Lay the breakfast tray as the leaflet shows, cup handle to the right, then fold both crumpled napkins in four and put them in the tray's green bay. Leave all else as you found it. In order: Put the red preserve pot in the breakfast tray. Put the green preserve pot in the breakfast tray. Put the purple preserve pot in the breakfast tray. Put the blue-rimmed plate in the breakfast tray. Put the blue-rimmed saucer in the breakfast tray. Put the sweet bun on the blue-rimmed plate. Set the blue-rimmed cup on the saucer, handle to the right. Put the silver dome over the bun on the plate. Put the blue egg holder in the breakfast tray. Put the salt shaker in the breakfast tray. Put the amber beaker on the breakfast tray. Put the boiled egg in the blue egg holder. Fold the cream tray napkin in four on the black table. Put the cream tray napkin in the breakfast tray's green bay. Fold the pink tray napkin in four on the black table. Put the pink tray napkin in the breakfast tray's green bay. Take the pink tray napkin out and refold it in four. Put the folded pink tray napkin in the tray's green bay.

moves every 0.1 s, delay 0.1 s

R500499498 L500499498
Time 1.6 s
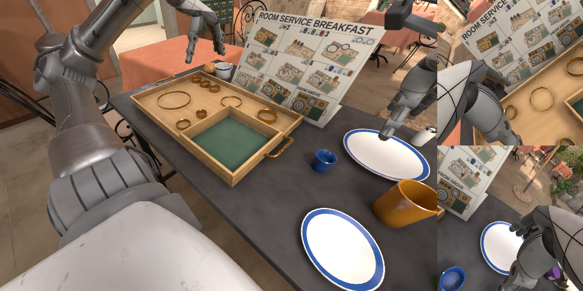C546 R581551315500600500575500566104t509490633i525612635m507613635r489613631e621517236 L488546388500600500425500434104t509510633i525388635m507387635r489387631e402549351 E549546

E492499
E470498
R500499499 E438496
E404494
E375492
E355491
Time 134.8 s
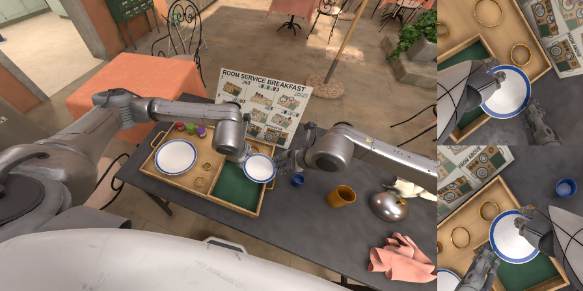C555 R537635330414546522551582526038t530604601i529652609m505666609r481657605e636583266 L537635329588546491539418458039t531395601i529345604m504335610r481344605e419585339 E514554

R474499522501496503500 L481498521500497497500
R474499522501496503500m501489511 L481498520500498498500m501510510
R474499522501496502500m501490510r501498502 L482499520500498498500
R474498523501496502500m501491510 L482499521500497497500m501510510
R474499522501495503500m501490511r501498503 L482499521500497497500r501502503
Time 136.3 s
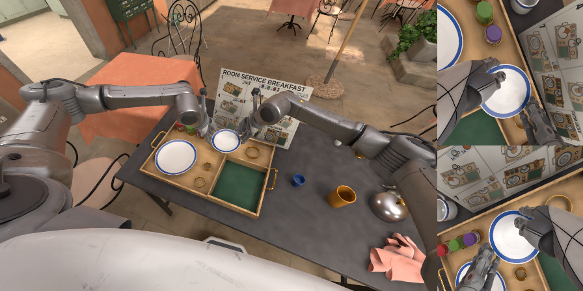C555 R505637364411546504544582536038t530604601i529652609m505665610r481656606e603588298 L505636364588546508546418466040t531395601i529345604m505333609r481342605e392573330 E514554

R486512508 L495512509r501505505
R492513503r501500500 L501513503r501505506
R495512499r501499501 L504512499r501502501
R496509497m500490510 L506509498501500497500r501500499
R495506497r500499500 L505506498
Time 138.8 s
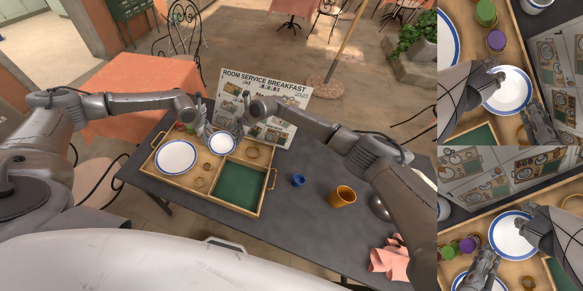C555 R502648370412547499545585529041t530604601i529656603m505666610r481657604e595592300 L502648370588547505546415474039t531395601i529345604m504334610r481343605e393579330 E514554

R496502498r500498503 L504502498
R496501497
Rr500498502 L505500498r500501501
hold
Rm501491509 Lr500502501
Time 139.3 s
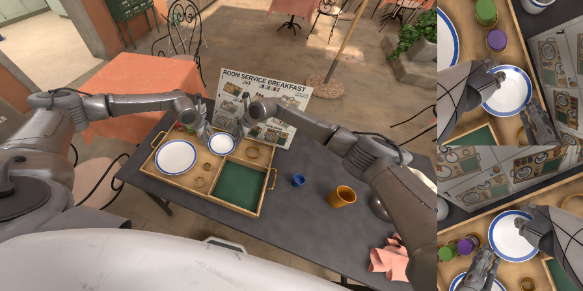C555 R502650370412547499545585529040t530604601i529655605m505666610r481657605e594593300 L502650370588547505546415474039t531395601i529345604m505335610r481343605e394580330 E514554

Rr500498502
hold
R497499498m501490509r500498503 L504498498m500509510r500501501
R498499498 L503498498r500500501
R499498498m501491509r500497503 L502498498
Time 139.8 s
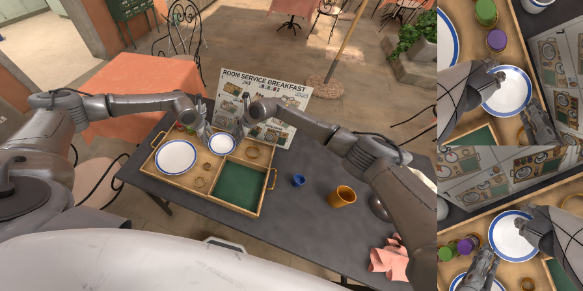C555 R502650370412547499545585529039t530604601i529655605m505665611r481657605e595593300 L502650370588547505546415474039t531395601i529345604m505334610r481344605e393580329 E514554

R500498498m501490510r500499501 L501497498m501509509r500501502
R501498498r500499501 L500497498m500510510r500501501
R502498499m501492508 L500498499
R502498499r500500499 L500498499m500508507r500499499
R502499499m500494506r500501498 L500498498
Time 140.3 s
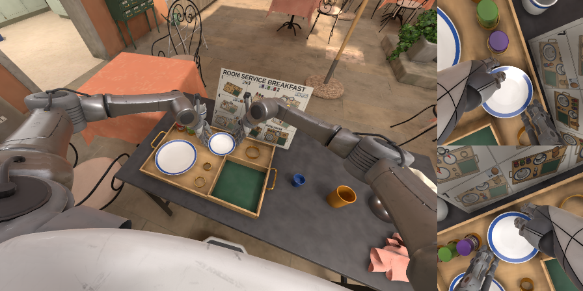C555 R503649370411546499544585529037t530604601i529655605m505661614r481655607e596593299 L500650370589546505545415474038t531395601i529345604m504338614r481344606e392579329 E514554

R502499498m500496505 L499498498500500498500m501506505
R503498498m500497503 L499498498m501503503
R503498499m501498502 L499498499m501501501
Rm501497503 Lm501500500
Rm501500501 Lm501499500
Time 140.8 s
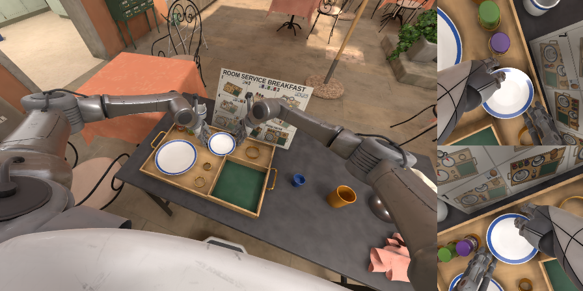C555 R504649370411545499543585529037t530604601i529655605m505660616r481656605e596593299 L500649370589545505544414474037t531395601i529345604m505340615r481343605e391579328 E514554

Rm500501500 Lm501499499
Rm500503497
Rm500503497
Rm500502497 Lm500499499
Rm500502496 Lm500499499
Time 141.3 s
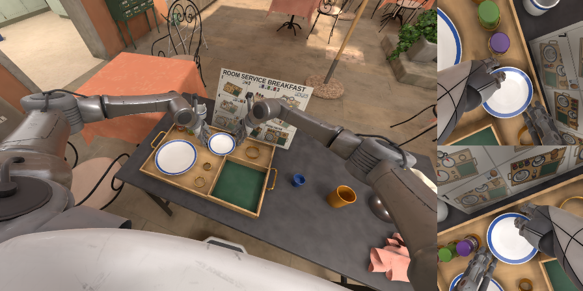C555 R504649370411545499543586529038t530604601i529655605m505663614r481656605e596593299 L500649370590544505544414474038t531395601i529345604m505338614r481343605e391579328 E514554

R501499498m500499500 L501499498m500499499
R502499498m500503497 L502499498m500498498
R503499498m499503496 L503499497
Rm499504494 Lm499498498
hold
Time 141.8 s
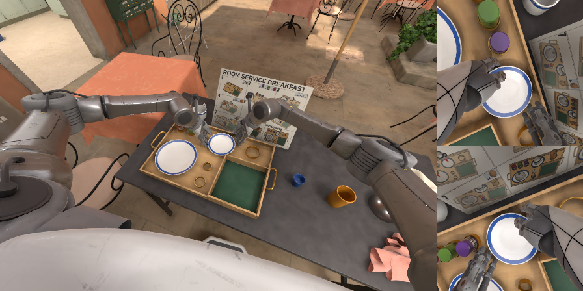C555 R505649370411545499543586529038t530604601i529655605m505663614r481656605e597593299 L500649369590544505544414474039t531395601i529345604m505335611r481343605e391580328 E514554

hold
R501494498 L500494498
R502488498 L499488498
R503480498 L498480498
R503474498 L497474497
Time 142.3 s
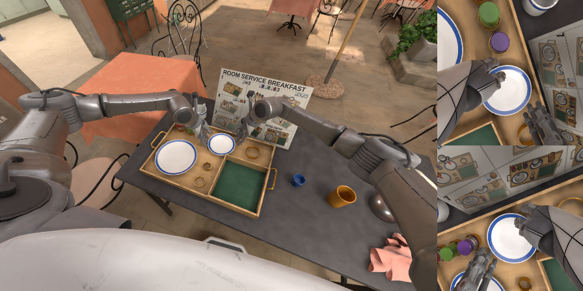C555 R505645370411545499543586529038t530604601i529655605m504662614r481656605e598591299 L500645369590544505544414474040t531395601i529345604m504334610r481343605e390577328 E514554

R504466496 L495466496e493479502
R505462494 L494462494
R506460493 L493460494
R506461492 L492461493
R505464492 L493464494
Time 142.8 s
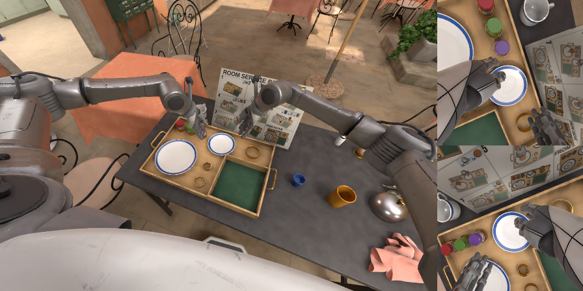C555 R508627367411545499543585529038t530604601i529655605m504662614r481656605e605582300 L496627367589544505544414474040t531395601i529345604m504334610r481343605e384565327 E514554

R504470493 L494470495
R504478495 L496478497
R503485497 L498485497
R502492498 L500492498
hold
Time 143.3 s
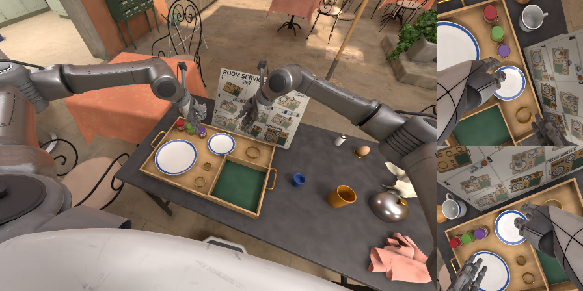C555 R509617366411545499543586529038t530604601i529655605m504662614r481656605e607576301 L494617366589544505544414474040t531395601i529345604m504334610r481343605e381560326 E514554

hold
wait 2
R500499499500501502500
R500499500500502504500
R500499501501504506500
R501499502502506509500e506511491
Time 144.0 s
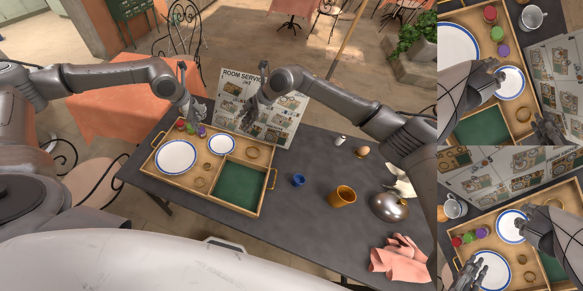C555 R509616366409542501540587528038t530604601i529655605m504662614r481656605e608578299 L493616366590544505544414474040t531395601i529345604m504334610r481343605e381560326 E514554

R501499503503508512500
R502498504503510515500e511516485
R504497505503512518500e512518483 L501499498
R509495506503515521500e514520479
R513493506503517523500e514523475
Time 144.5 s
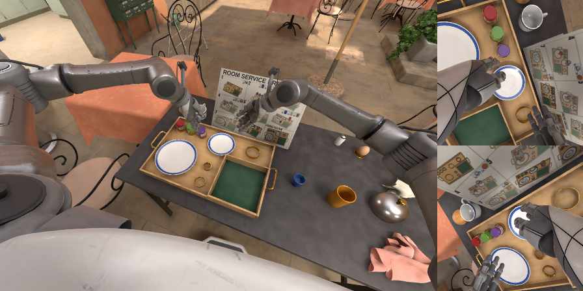C555 R509615370403518518522594527038t530604601i529655605m504662614r481656605e614586291 L494616366590544505544414474040t531395601i529345604m504334610r481343605e381560326 E514554

R519491507504519524500e515524471
R526489506504521526500e516525468
R535489505504523528500e517525464
R544489503504525530500e516525460
R554488500504527531500e516524456
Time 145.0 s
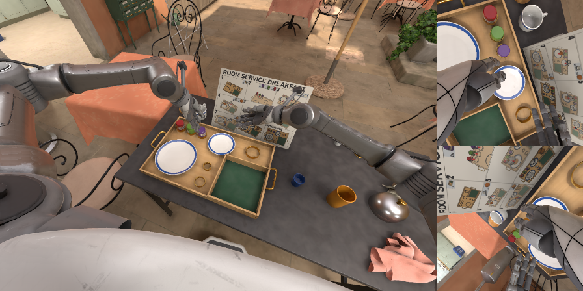C555 R525608376421470554487594532038t530604601i529655605m504662614r481656605e623597275 L493616366590544505544414474040t531395601i529345604m504334610r481343605e381560326 E514554

R564489495504529532500e514524452
R576489489504532534500e513524450
R592489483502535539500e513522445
R614489476499539549500e513517440
R636490471495541562500e514509439
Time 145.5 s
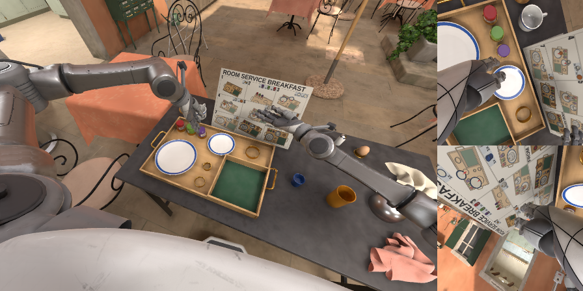C555 R564601373482440578459577549038t530604601i529655605m504662614r481656605e632605248 L493616366590544505544414474040t531395601i529345604m504334610r481343605e381560326 E514554

R640494469493538570500e513502444
R623500471495531571500e510498455
R601504472497526569500e508495465
R582505472500523566500e507493470
R568506470502521564500e507491472
